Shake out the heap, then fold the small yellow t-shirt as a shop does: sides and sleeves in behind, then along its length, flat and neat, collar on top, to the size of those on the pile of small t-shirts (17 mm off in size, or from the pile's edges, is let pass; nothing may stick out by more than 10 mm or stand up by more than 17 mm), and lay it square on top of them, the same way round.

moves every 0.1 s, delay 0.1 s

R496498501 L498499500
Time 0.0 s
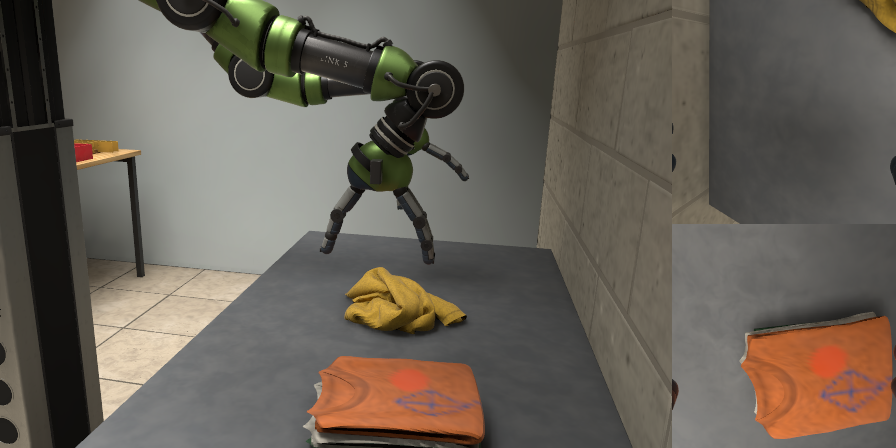C515 R515561446500600500598500481126t500425646i512574647m488574647e452474458 L550560552547588491414548517126t500575645i512426647m488426647e453501571

R498498501499501499500 L499498501499499500500
R500497501497503498500t500501500i500499500m500499500 L501496502499497499500t500499500i500501500m500501500
R504496501495505496500t500503501i500498501m500498501 L503493505498495498500t500497501i500502501m500502501
R509495501492508495500t500506503i500495502m500495502 L505489506496492497500t500493503i500505502m500505502
R513494500490511493500t500502500i500499500m500499500 L506486509495490497500t500498501i500502501m500502501
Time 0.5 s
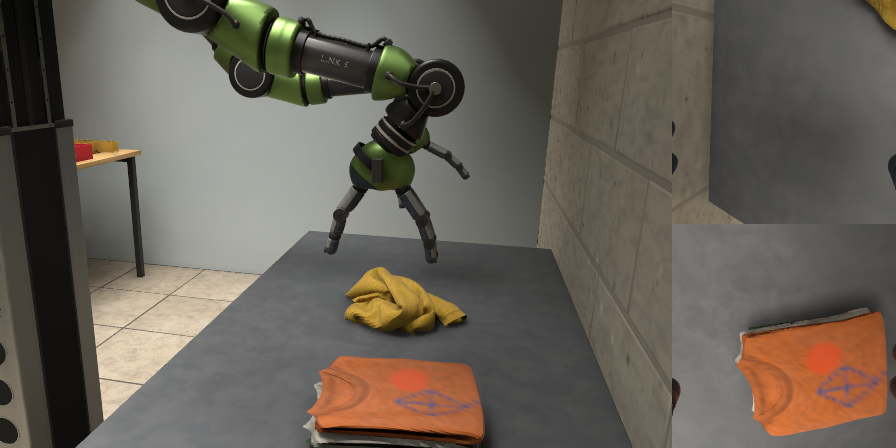C515 R516560446502600497597497478126t500427646i512572647m488572647e452474459 L551559553548587491414549514126t500573646i512427647m488427647e453501571

R517493501488514491500t500505501i500496501m500496501 L508483510494488496500t500496501i500504501m500504501
R519492501487516490500t500498499i500502499m500502499 L508482512493486496500t500503499i500498499m500498499
R520491502487517489500t500504501i500496501m500496501 L508481513492485496500t500495501i500503501m500503501
R520489503487518489500t500500499i500499499m500499499 L508481513492485496500t500500498i500501498m500501498
R519489504488518489500t500503501i500498501m500498501 L508480513492486497500t500497501i500502501m500502501
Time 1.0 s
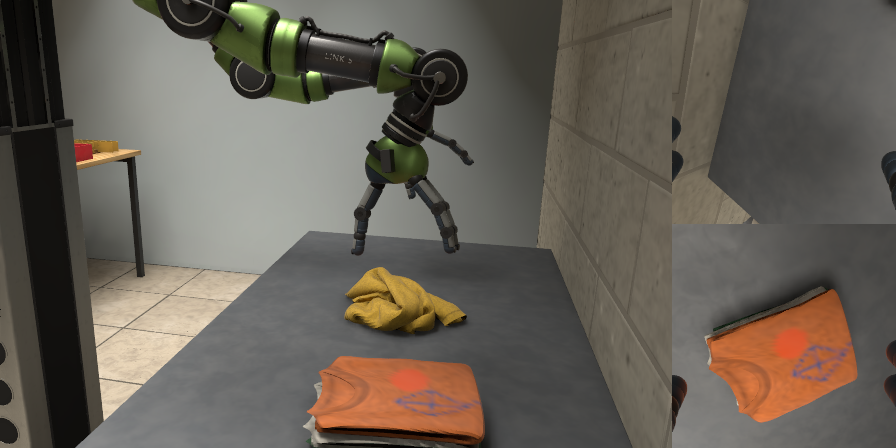C515 R525558446511597479590481461120t500431647i512569648m488569648e451476462 L554553557554584492416553494121t500569648i512431648m488431648e453501574

R518488505489519489500t500509502i500494502m500494502 L507480513492486497500t500491502i500507502m500507502
R517487506490519489500t500499500i500500499m500500499 L506479513492486497500t500499500i500501500m500501500
R516486507491519488500t500504500i500496500m500496500 L505480513492486497500t500495500i500505500m500505500
R516486507492520488500t500496497i500503498m500503498 L505479514492486497500t500504497i500497498m500497498
R514486509493520488500t500498497i500500498m500500498 L504479513492486497500t500502498i500500498m500500498
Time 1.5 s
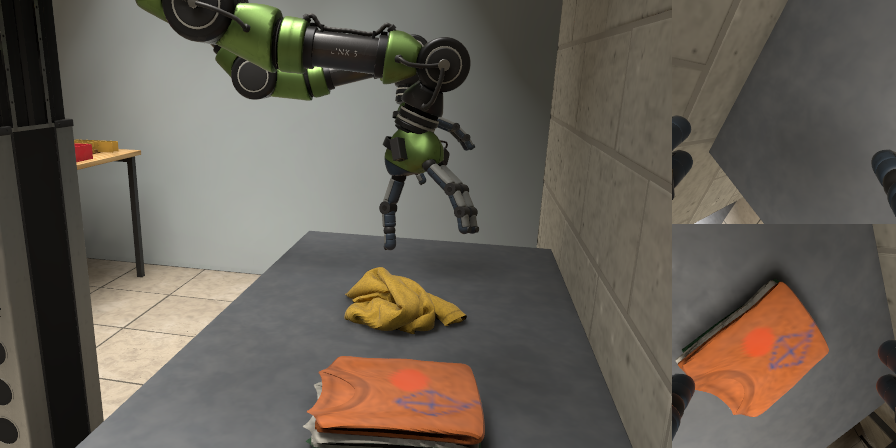C515 R533554447517591462574463444112t500436648i512565648m488565648e451477466 L557545562558581494421555473110t500563648i512436648m488436648e453502577

R513486510494520488500t500497499i500502499m500502499 L504479513492486497500t500499500i500501500m500501500
R512486511494520488500t500507502i500494501m500494501 L503479513492487498500t500490502i500508501m500508501
R511486512495520488500t500503500i500499500m500499500 L502480513491487498500t500499500i500501500m500501500
R510486513496521489500t500508501i500494501m500494501 L501479513491487498500t500495500i500504500m500504500
R509486514498521489500t500499498i500499499m500499499 L501480513491487498500t500503498i500499499m500499499
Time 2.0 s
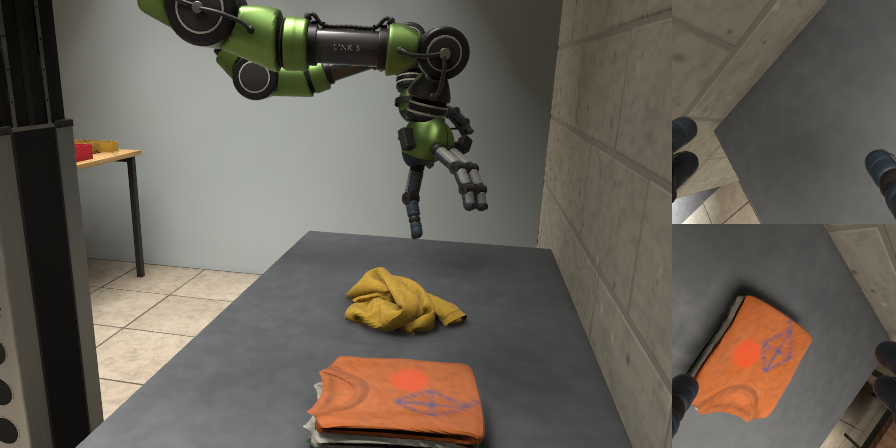C515 R539548451518584448546446429107t500438647i512562648m488562648e451478471 L559537567561579496430552451105t500561647i512439648m488439648e452502581

R509486516499521488500t500501500i500499500m500499500 L500479513491488498500t500500499i500500499m500500499
R508486517500521488500t500508501i500494501m500494501 L499479512491488499500t500493500i500506500m500506500
R507486518500521488500t500500499i500501500m500501500 L498479513491488499500t500500499i500499500m500499500
R506487519501521489500t500505500i500496500m500496500 L498479512491488499500t500495500i500504500m500504500
R506487521502521489500t500498499i500500499m500500499 L498480512491488499500t500502499i500498499m500498499
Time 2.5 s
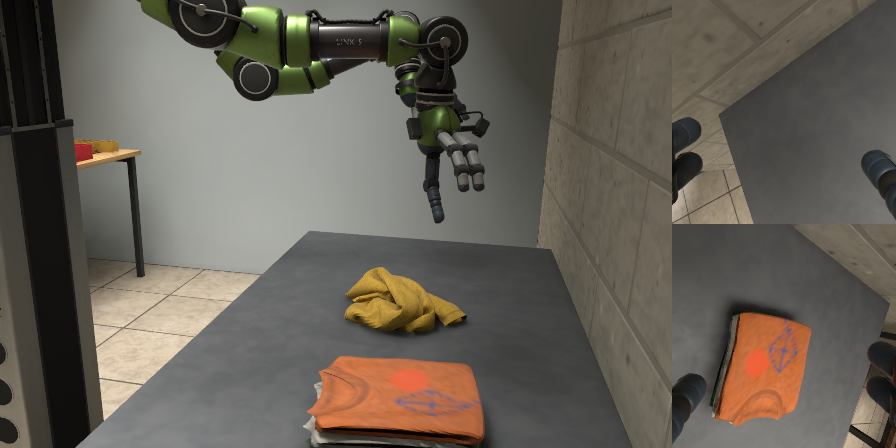C515 R543543457515581443519441421100t500442646i512559648m488559648e451479474 L560530572563577497440547436100t500558646i512441647m488441647e452503584

R506487522503521489500t500503500i500499500 L497479512491489499500t500498500i500501500m500501500
R505487523504521489500t500509500i500495500m500495500 L496479512491489500500t500501499i500500499m500500499
R505488525505521489500t500500499i500501500m500500499 L495479511490490500500t500497500i500502500m500502500
R504489526506521489500t500504500i500496500m500496500 L495479511490490500500t500500499i500502500m500502500
R504489527507521489500t500497499i500502499m500501499 L495479511490490500500t500496500i500502500m500502500
